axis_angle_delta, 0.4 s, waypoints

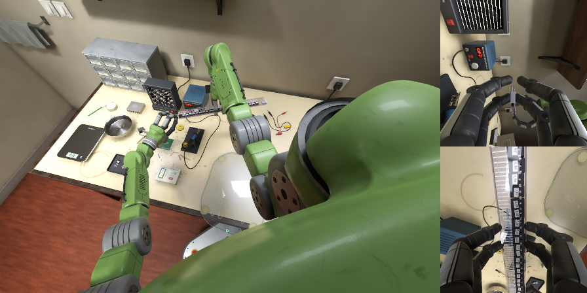R 574 -325 220, 0 0 -100, -93 37 0, 37, tips 17 -27 145, 18 26 145, -18 27 146, -18 -27 146. L 649 -120 212, 56 -83 -2, -1 -3 100, 6, tips 18 13 144, 18 -10 145, -18 -10 146, -18 8 146. Head -32 60. Camera 91 -36 846, 42 -26 -87, -52 -85 0

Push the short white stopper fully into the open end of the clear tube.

right position: 0.0 0.0 0.1; rotation: -0.99 0.15 -0.07 0.1; gripper: 2.2; thumb: 0.0 3.7 -1.8; index: 0.5 -4.9 -3.2; middle: 0.5 -4.9 -2.9; ring: 0.5 4.9 -2.9
left position: 0.2 1.5 1.5; rotation: 0.93 -0.36 0.00 17.4; gripper: 0.0; thumb: 0.0 -0.5 0.0; index: 0.0 0.7 -0.2; middle: 0.0 0.8 -0.3; ring: 0.0 -0.8 -0.3
